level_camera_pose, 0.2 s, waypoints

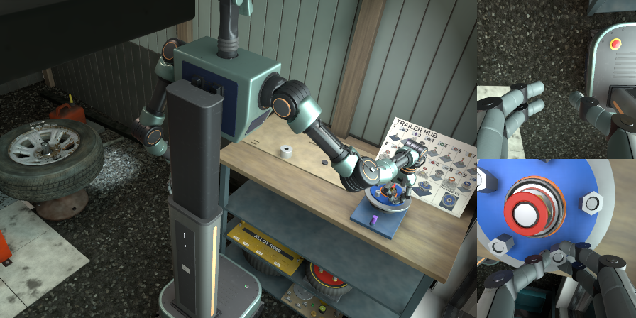R 683 1049 1127, 0 100 0, 95 0 -32, 5, tips 0 -12 146, 12 11 147, -12 8 147. L -234 1369 1433, -11 99 6, 73 12 -67, 30, tips 0 24 145, 12 -23 147, -12 -23 147. Base. Camera 2028, 4 62 79, 100 -6 0
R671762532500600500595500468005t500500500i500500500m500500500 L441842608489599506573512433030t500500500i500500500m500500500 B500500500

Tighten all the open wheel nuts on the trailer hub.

R671763532500600500589500455000t500504498i500496498 L442842608489599506573513433030
